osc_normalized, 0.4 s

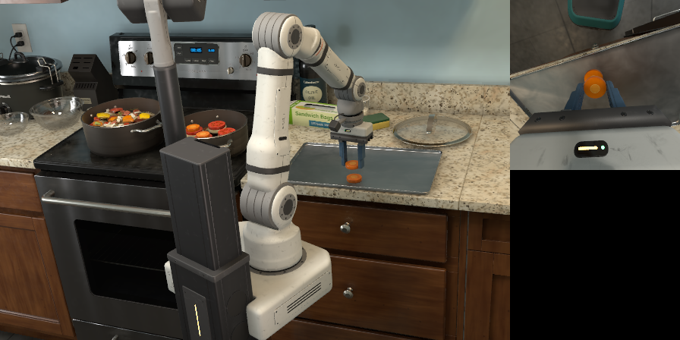R 445 37 60, 0 0 -100, -21 98 0, 42. Base. Camera -996 -1084 923, 62 66 -43, 69 -71 -10

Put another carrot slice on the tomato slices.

[-0.024, 0.371, 0.393, 0.000, 0.000, 0.000, 0.28, 0.000, 0.000, 0.000]
